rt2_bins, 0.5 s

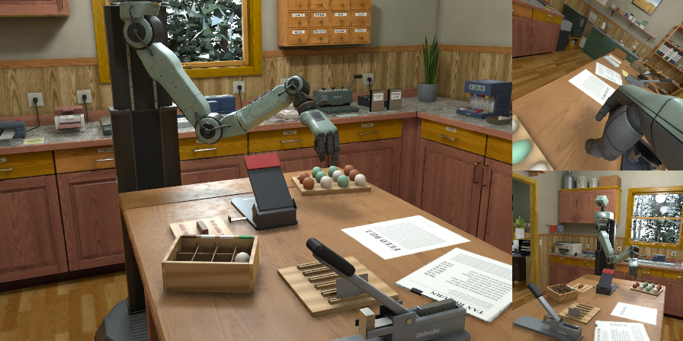R 496 508 151, 2 9 -100, 100 9 3, 26, tips 19 25 149, 20 87 150, 8 53 90, -13 49 80. Base. Camera 1932 -252 574, -91 32 -27, 34 94 -2

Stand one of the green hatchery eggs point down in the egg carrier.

0 38 160 124 119 128 148 197 128 128 128 128 128 128 128 128 128 128 128 128 128 128 128
